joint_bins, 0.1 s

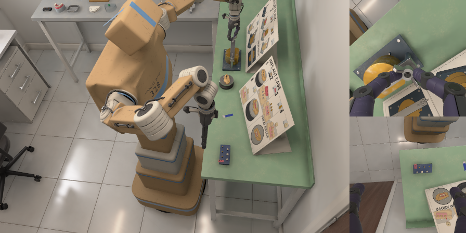R joints 131 25 -106 105 -82 36 78, 358 -198 377, 0 0 -100, 0 100 0, 126, tips 0 -74 146, 0 74 147. L joints 96 65 -124 56 -66 18 -35, 339 629 126, -1 0 -100, 47 88 0, 14, tips 0 15 145, 0 -15 146. Torso joints 638. Base. Camera 509 -793 1384, -24 52 -82, 96 26 -12

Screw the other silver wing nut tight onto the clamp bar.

128 128 128 128 128 128 128 255 128 128 128 128 128 128 126 128 128 128 130 128 129 0 128 128 128 128 128 128 128 128 128 128
